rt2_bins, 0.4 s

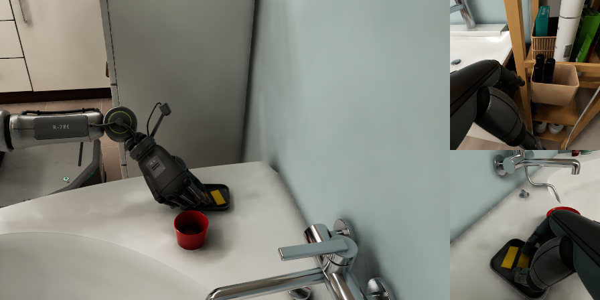R 577 -622 22, 65 11 -75, 16 -99 0, 15, tips 19 33 148, 18 80 149, 8 52 85, -12 48 75, -25 47 68. L 552 760 339, 42 22 -88, 46 -89 0, 114, tips 18 13 147, 25 -124 148, 5 -124 149, -15 -125 145, -33 -123 122. Camera 444 -1317 670, 20 78 -59, 98 -21 5

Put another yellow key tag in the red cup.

0 123 117 152 127 113 131 254 128 124 130 127 133 130 128 128 123 128 129 125 128 129 125 128 128 128 128 128 128 0 128 128 128 128 128 128 128 128 128 128 128 128 128 128 128
